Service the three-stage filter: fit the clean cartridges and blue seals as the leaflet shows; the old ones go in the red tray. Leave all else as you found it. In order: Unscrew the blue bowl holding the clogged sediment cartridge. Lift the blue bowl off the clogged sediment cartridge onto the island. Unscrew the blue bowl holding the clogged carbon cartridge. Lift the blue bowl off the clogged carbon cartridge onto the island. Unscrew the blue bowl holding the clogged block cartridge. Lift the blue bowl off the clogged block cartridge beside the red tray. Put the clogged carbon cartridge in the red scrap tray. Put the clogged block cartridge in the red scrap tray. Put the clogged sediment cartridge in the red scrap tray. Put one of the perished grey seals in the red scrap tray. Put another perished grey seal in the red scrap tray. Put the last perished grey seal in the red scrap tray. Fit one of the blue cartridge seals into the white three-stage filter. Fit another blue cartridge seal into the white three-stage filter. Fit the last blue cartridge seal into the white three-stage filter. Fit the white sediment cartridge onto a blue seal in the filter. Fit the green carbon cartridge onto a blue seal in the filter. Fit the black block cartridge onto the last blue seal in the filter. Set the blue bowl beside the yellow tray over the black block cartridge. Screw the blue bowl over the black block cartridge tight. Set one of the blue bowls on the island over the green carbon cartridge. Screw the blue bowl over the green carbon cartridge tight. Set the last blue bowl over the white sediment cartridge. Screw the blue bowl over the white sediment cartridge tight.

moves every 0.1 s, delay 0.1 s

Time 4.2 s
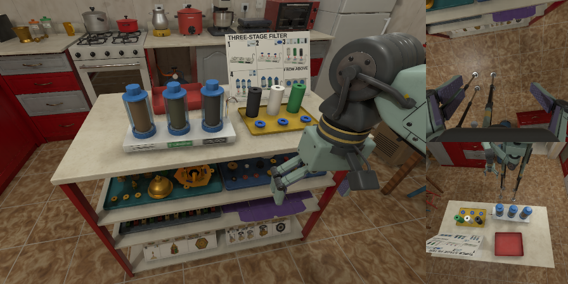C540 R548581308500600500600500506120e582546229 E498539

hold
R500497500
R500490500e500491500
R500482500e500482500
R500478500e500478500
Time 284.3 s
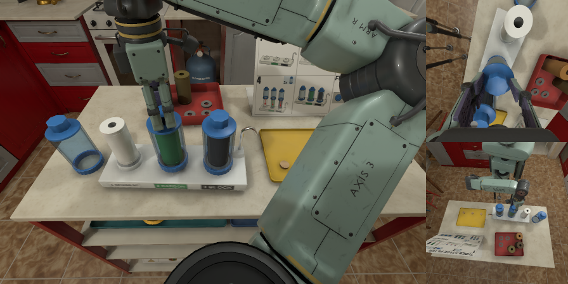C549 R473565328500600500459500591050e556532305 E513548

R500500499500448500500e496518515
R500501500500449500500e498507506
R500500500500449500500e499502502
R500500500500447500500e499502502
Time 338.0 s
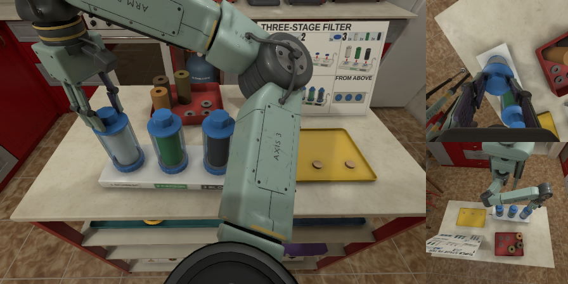C549 R444566329500600500543500590050e526542327 E513548

hold
R500500500500500500480
hold
hold
hold
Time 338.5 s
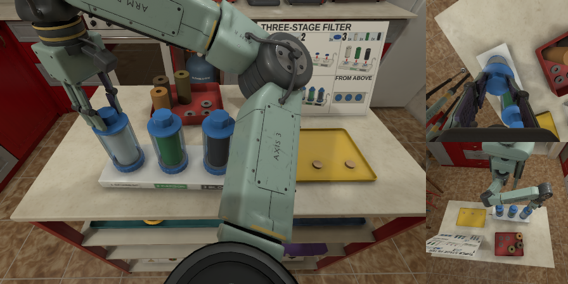C549 R444566329500600500543500590041e526542327 E513548

hold
hold
hold
hold
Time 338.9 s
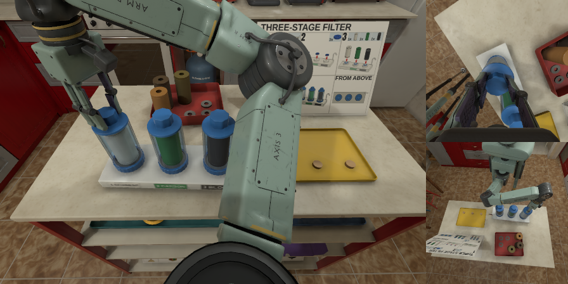C549 R444566329500600500543500590040e526542327 E513548

R500500500500508500500
R500500500500521500500
R500500500500535500500
R500500500500546500500e508477486
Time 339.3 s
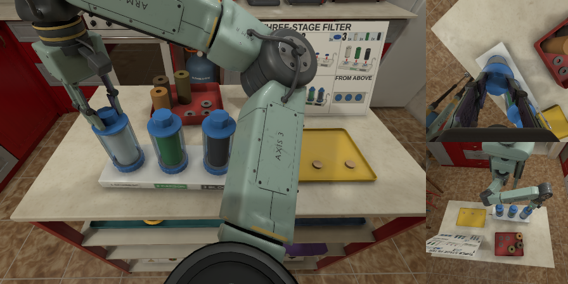C549 R444566329500600500556500583040e526541326 E513548

R500500500500552500500
R499500500500554500500e505484490
R500500500500554500500e501496497
R500500500500555500500e501498499
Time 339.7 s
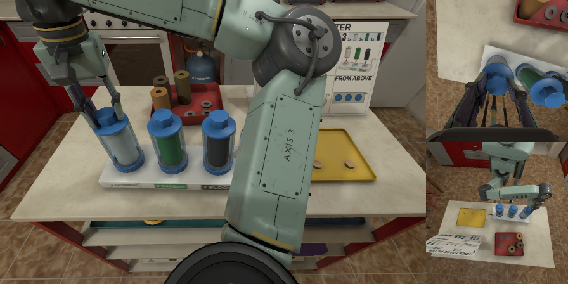C549 R444567329500600500599500515040e529533321 E513548

R500500500500555500500e500500500
R499500500500555500500e500501501
R499500500500554500500e500499499
R500500500500555500500e500500500
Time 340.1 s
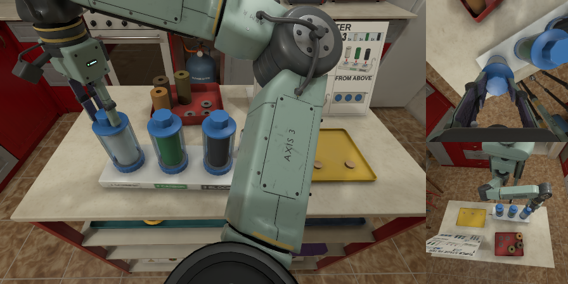C549 R444567328500600500580500440040e529532321 E513548

R500500500500556500500e500501501
R500500500500555500500e500501501
R500500500500554500500e499502501
R500500500500554500500e500500500
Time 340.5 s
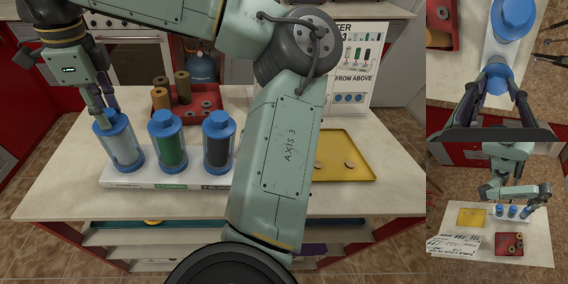C549 R444567328500600500511500401040e530532321 E513548

R500500500500555500500e500498499
R500500500500554500500e500500500
R500500500500555500500e500500500
R500500500500554500500e500499499
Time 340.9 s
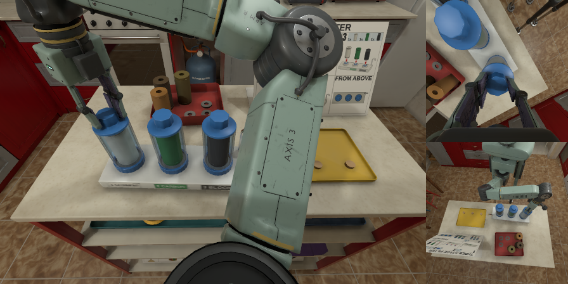C549 R444567329500600500436500423040e530532321 E513548

R500500500500555500500e500501500
R500500500500555500500e500500500
R500500500500554500500e501498499
R500500500500554500500e500501501
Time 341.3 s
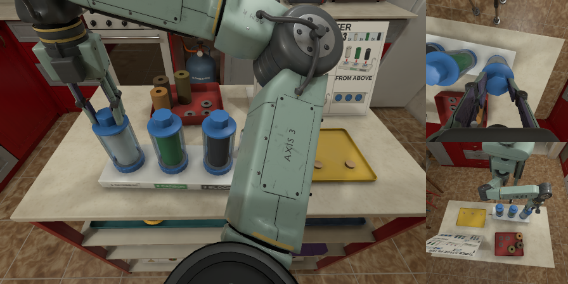C549 R444567329500600500400500494040e529532321 E513548

R500500500500549500500e501499499
R500500500500542500500e500501500
R500500500500534500500
R500500500500526500500e501497498
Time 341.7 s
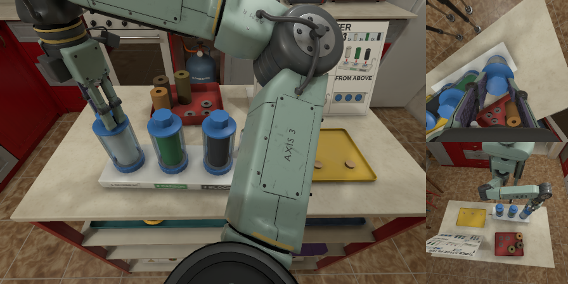C549 R444567329500600500415500553040e529532321 E513548

R500500500500522500500e500504503
R500500500500517500500e499507505
R500500500500514500500
hold
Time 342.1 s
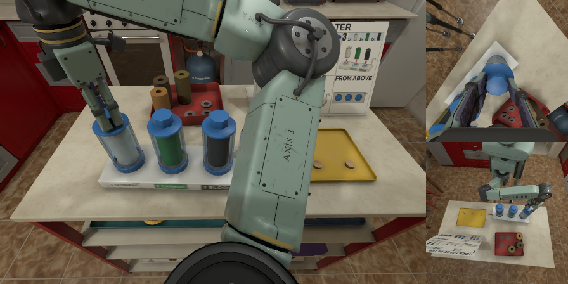C549 R444567329500600500435500576041e529533321 E513548

hold
hold
R500500500500503501529
hold
R500500500500503500500
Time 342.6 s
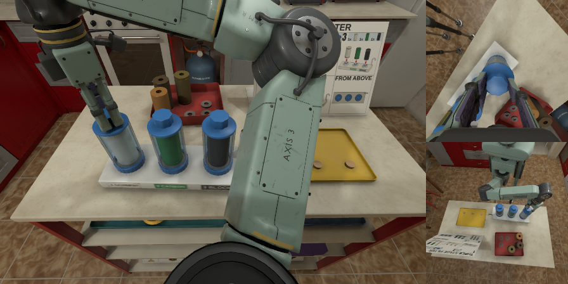C549 R444567329500600500438500578041e529533321 E513548

hold
hold
hold
hold
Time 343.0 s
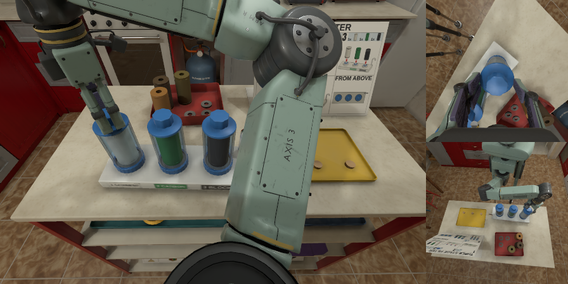C549 R444567329500600500440500580070e529532321 E513548

hold
R500495500
R500485500500499500500
R502477494500496500500
R505474485500492500500
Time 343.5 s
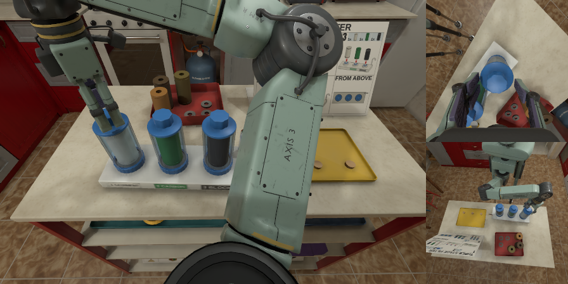C549 R444564329500600500439500579070e529531320 E513548

R511476473500488500500e505495495
R515480460500485500500e509498495
R518483452500482500500e511499495
R519486451500482500500e510499496
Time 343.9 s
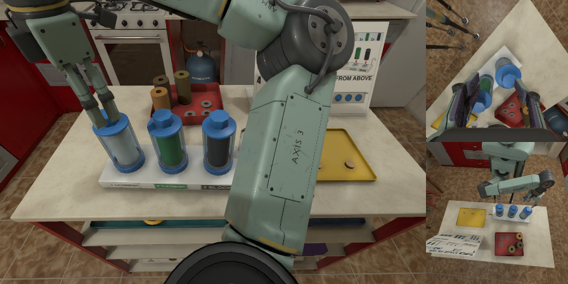C549 R448554317500600501427499568070e531529318 E513548

R519488451499482499500e507499497
R518490454499483499500e504499497
R515492462499486499500e502499498
R511494472499490499500e500499499
